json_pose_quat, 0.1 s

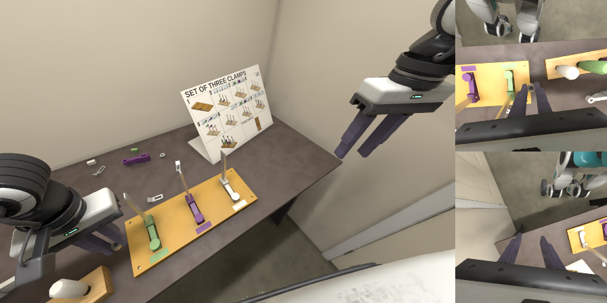R 338 -370 1068, 0 0 -100, 15 99 0, 50. L 307 220 916, 0 1 -100, -41 91 1, 20. Base. Camera 148 -18 1339, 68 -16 -72, -22 -97 0
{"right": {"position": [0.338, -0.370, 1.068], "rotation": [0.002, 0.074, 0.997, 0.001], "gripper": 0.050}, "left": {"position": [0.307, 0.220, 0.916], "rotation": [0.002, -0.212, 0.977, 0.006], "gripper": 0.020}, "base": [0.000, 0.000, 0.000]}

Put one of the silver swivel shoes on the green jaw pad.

{"right": {"position": [0.339, -0.370, 1.068], "rotation": [0.002, 0.074, 0.997, 0.002]}, "left": {"position": [0.304, 0.170, 0.915], "rotation": [-0.002, -0.182, 0.983, -0.002], "gripper": 0.000}}
